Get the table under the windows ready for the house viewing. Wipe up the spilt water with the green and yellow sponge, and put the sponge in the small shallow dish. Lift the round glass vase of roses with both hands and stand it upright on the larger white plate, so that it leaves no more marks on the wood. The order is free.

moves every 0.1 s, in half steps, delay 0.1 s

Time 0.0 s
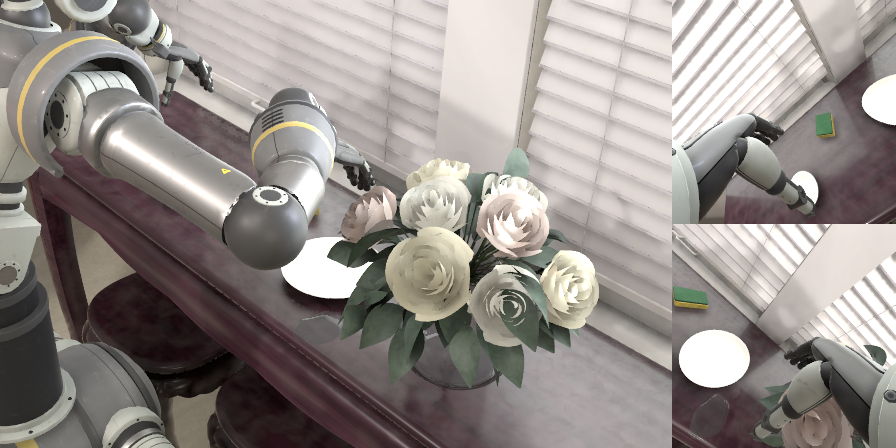C534 R505696570500600500573500569081t513490603i518589604m503590605r489590602l476588586e485651474 L436691646500600500427500431081t513510603i518411604m503411605r489410602l476412586e364687672

hold
R491510506503498502500 L509508504500494500500e503496502
R480526515510494507500 L522522510500486500500e511490505
R466546525518490510500e483566496 L537534516500478500500e522484508
R452564530524488514500e469604493 L551548521500470500500e533476508
R444574532526488518500e455602491 L561554525500464500500e543486501
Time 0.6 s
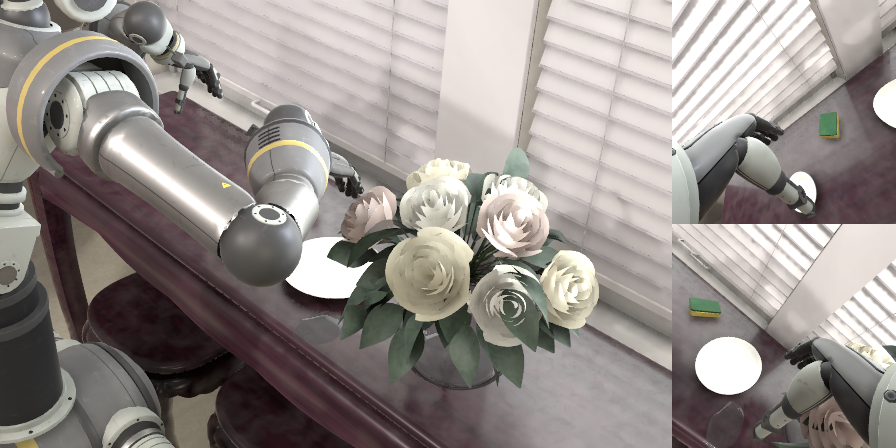C534 R498705575492599512568497573081t513490603i518589604m503590605r489590602l476588586e482663473 L444698649500600500439500421081t513510603i518411604m503411605r489410602l476412586e369684673

R440582524528490519500e449586486 L563556529500462500500e549508485
R440586512528494522500e437570478 L563560529501462498500e553522476
R443588497529498525500e429556473 L562562526501462498500
R449584482527504524500 L564562527500462500500
R454580468527508524500 L564562527500462500500
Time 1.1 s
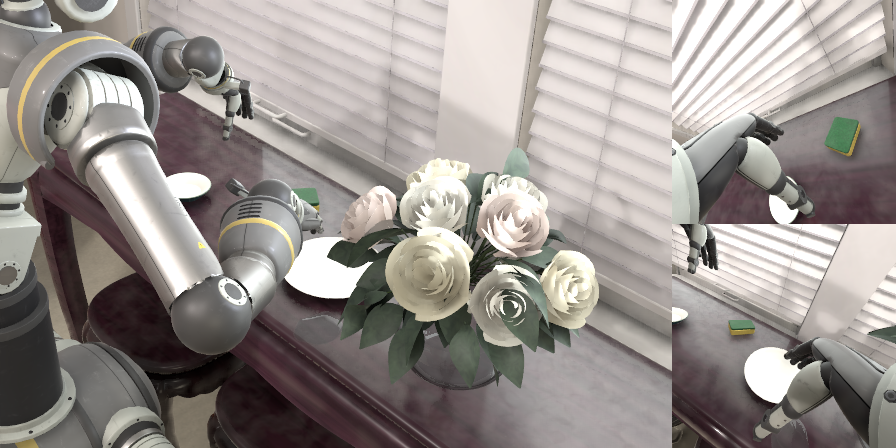C534 R481728578472589536567491574081t513490603i518589604m503590605r489590602l476588586e465681467 L461714657500600500472500404081t513510603i518411604m503411605r489410602l476412586e383688667

R462576457526514523500 L566566528501462498500t500499500i500501500m500501500r500501500
R472570446523518523500 L567568529501462498500t500499500
R482560439521520522500 L566570528500464500500t500497501i500502501r500502500l500501501
R492550434521520519500 L566570528500466500500m500503500r500503500l500502501
R498536443517518514500 L555560526501472498500t500499500i500501500m500501500r500501500l500501501
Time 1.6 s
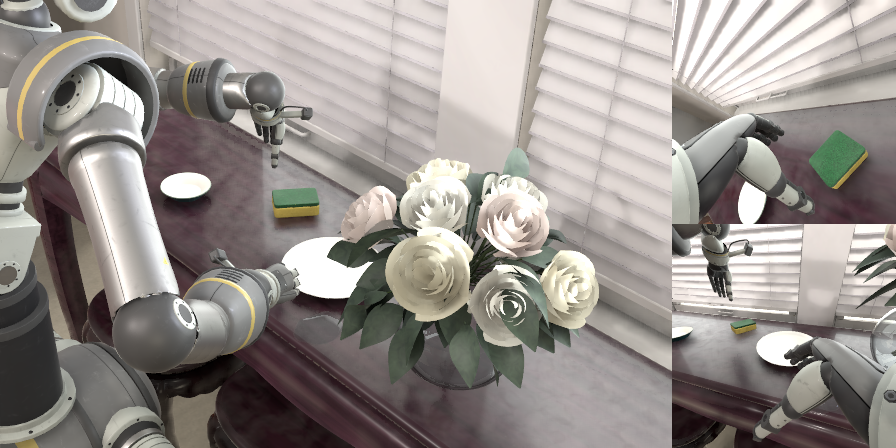C534 R474745563463571560579490560081t513490603i518589604m503590605r489590602l476588586e454676459 L479733664499600500506500400081t513508604i518413605m503412605r490412602l476413586e402692653

R502524458510514510500 L539544517501482498500e547490467
R500512476505508506500 L522524510501490498500t500501500
R500506490 L509510504i500499500
L502502501
hold
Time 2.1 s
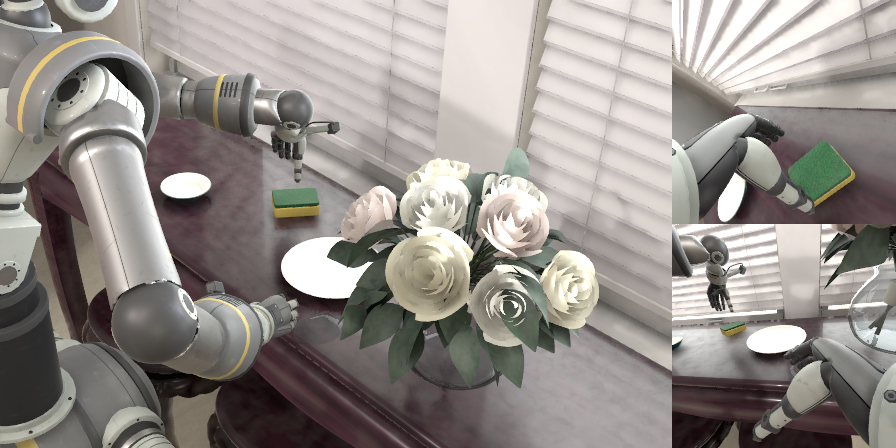C534 R474749557464566566584491554081t513490603i518589604m503590605r489590602l476588586e454673458 L485740667500600500515500401081t513509604i518412605m503412605r490412602l477414587e409690648

hold
hold
R507498497503502499500 L503518499t500499500i500501500m500501500r500501500l500501500
R513498492504504501500 L504538501t500497501i500503501m500502500r500502500
R518502488506506502500 L504550501t500496501i500502501m500501500r500503500l500501501
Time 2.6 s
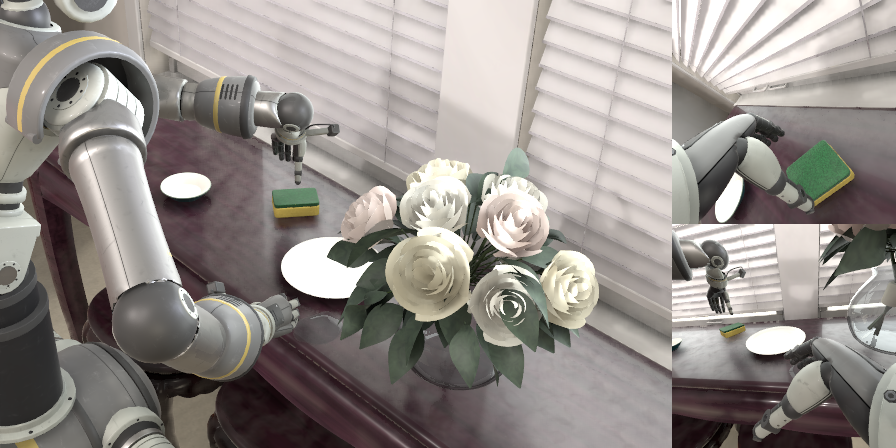C534 R476748557465565567585491553081t513490603i518589604m503590605r489590602l476588586e455672458 L485744667500600500515500401081t513507604i518414605m503413605r490413602l477417588e409691646

R522502486508508503500 L504554501t500493502i500504501m500502500r500504500l500501500
R524500483510508502500 L504554501t500497500i500503500m500503500r500502500
R528500481510510502500 L503550499t500499500i500498499m500501500r500503500l500501501
R530500477512510504500 L501542498t500497500i500497499m500501500e512496486
R531500476513512502500 L500532500t500501499i500496498m500503500r500503500l500502501e512490494
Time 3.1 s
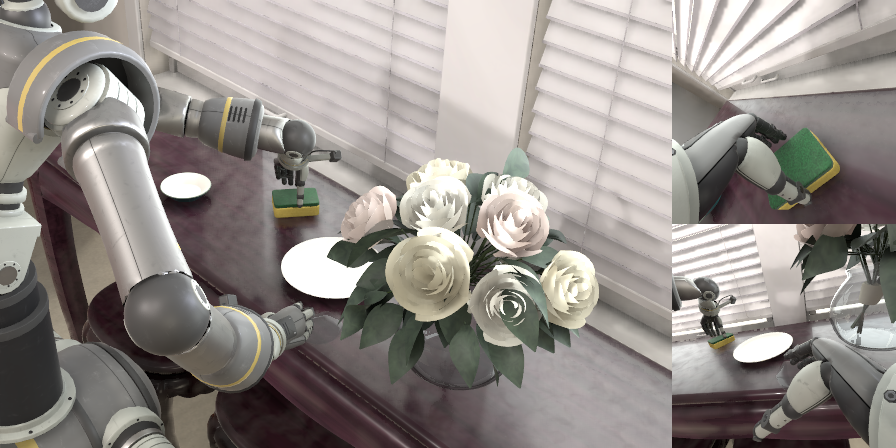C534 R483748552470557576589488544081t513490603i518589604m503590605r489590602l476588586e459670459 L486757667500600500515500401072t513502605i517419607m503416605r490418602l477418589e412692640

R531500476513512502500 L501516503t500497499i500500499m500506500r500505500l500505502
R531500473514512505500 Lt500495499i500503498m500509500r500508500l500507503
R531500473512510504500 Lt500491500i500505499m500511500r500510500l500508502
R531502473512512504500 Lt500490500m500511500r500511500l500508501
R531502473512512504500 Lt499489500i500505499m500510500r500505500
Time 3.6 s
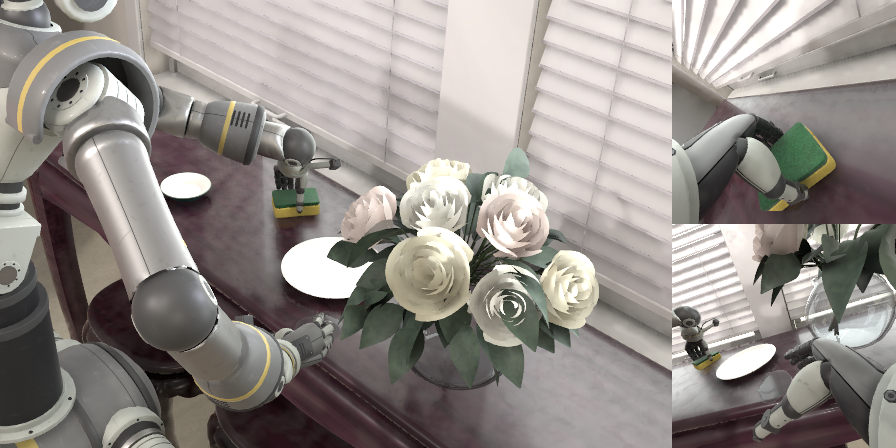C534 R492748545477547585593486533081t513490603i518589604m503590605r489590602l476588586e460670459 L486760667500600500515500401058t514496604i517424606m503427605r490428602l477428592e413692640

R528500473512512504500 L500496500t499495500i500507500m500505500r500505500l500504500
R528500473513512502500 L500478500t499500500i500509500m500505500r500504500
R528500471515512503500 L500456500t500495500i501500500m500502500
R528500471514512505500 L499440497500502500500t500491500i500499500
R529500472512512504500 L498434492500506500500
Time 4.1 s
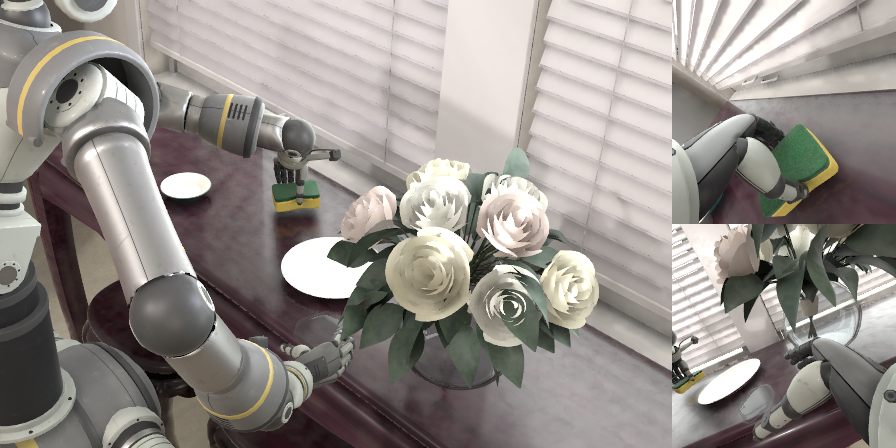C534 R500747537486535593597486520081t513490603i518589604m503590605r489590602l476588586e459672460 L486751667500600500515500401053t513495604i518428606m503431606r489432602l477432592e411691644

R528500473512512504500 L493440475500516500500m500502499
R528500473512512504500 L486452461500526500500i500501500
R529502472512512504500 L484474450499532502500t499493500i500502500e465506529
R529500472512512504500 L483492444499534502500e468506522
R528500473512512504500 L481502443500536500500e469510517
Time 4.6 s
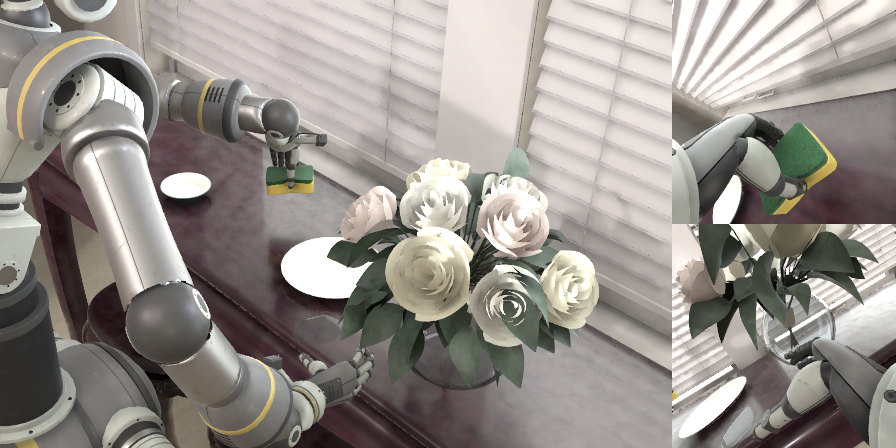C534 R508747530495523597599487508081t513490603i518589604m503590605r489590602l476588586e457676461 L482741656500600500491500400050t514492605i517428606m503431605r489432602l477432592e403692652

R528500473512512504500 L481502443500536500500r500503500
R531500476513512502500 L483502444500536500500l500501500
R533500477512512504500 L484502443499538502500
R530500477512512504500 L481502443499538502500
R530498477512512504500 L481500443498536499500
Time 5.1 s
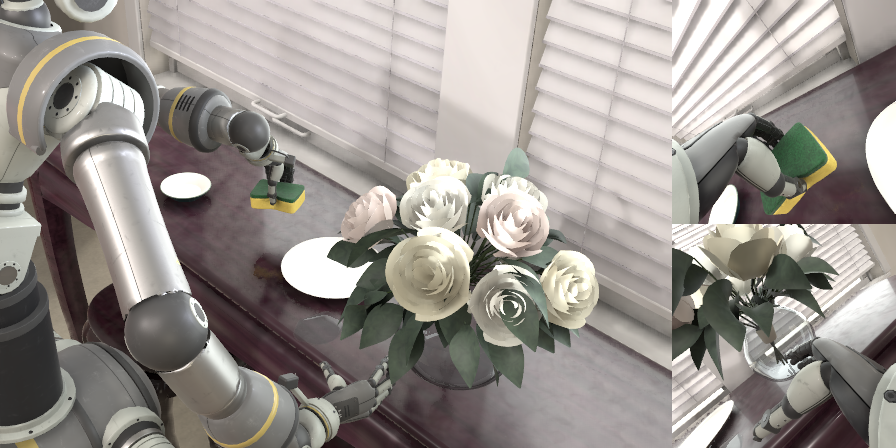C534 R517747523506512599599490495081t513490603i518589604m503590605r489590602l476588586e456680462 L477741640500600500457500410050t514492605i517428606m503431605r489433602l477433592e395694655

R532498478512512504500 L481500443500536500500e482500512
R534498482512512504500 L483500444500536500500e488498511
R534498482512512504500 L483502444500536500500e487500508
R536498483512514504500 L481502443500536500500e488500506
R536496486512512504500 L481500443499536502500
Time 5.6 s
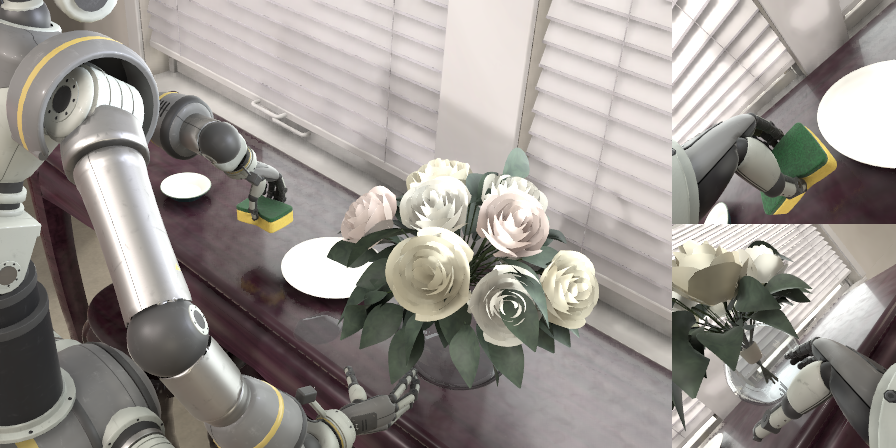C534 R526746517517500599598494483081t513490603i518589604m503590605r489590602l476588586e456685465 L472741625500600501429501430050t514492605i517428606m503431605r489433602l477433592e391695657

R537496489512512504500 L483500444499536502500
R536496491510512502500 L483502444500538500500
R533496491510510502500 L481502443500538500500
R528496495509508501500 L482502441498536499500e501496503
R524496497506506502500 L485502441498536499500
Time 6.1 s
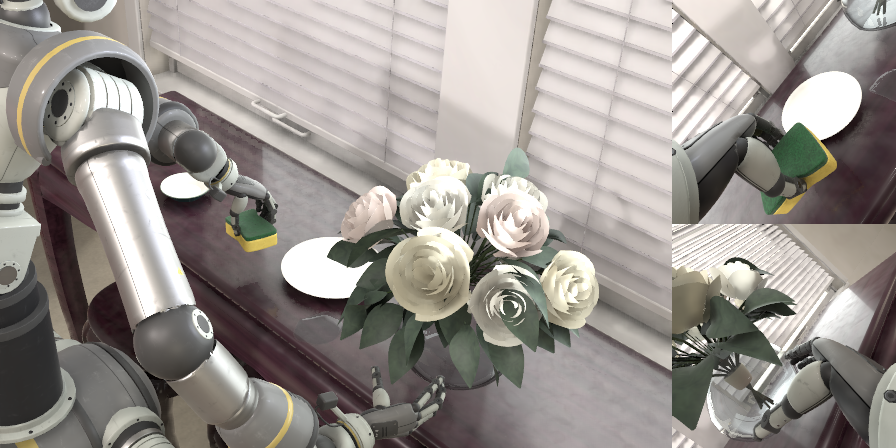C534 R536744515526491596596499474081t513490603i518589604m503590605r489590602l476588586e457689469 L467742609500600500409500459050t514492605i517428606m503431605r489433602l477433592e390695658

R518498498503504502500 L495506441500536500500
R513498499503504502500 L507510437499536502500
L521518432499538502500
L535522429500536500500e548498470
L546526430500534500500e555496463
